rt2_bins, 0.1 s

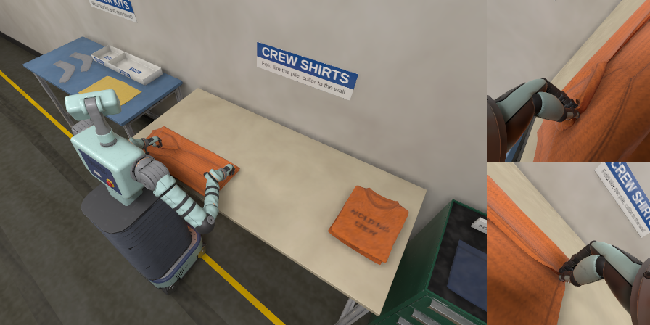R 442 -308 23, 34 0 -94, 94 -1 34, 0, tips 12 32 105, 18 40 105, 4 40 105. L 359 195 29, 34 0 -94, -94 1 -34, 0, tips 13 -32 106, 19 -43 106, 5 -42 105. Base. Camera -301 -977 1317, 50 39 -77, 58 -82 -3

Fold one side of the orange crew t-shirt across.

0 128 128 128 128 129 128 255 128 128 128 128 128 128 128 128 128 128 128 128 128 128 128 255 128 128 128 128 128 128 128 128 128 128 128 128
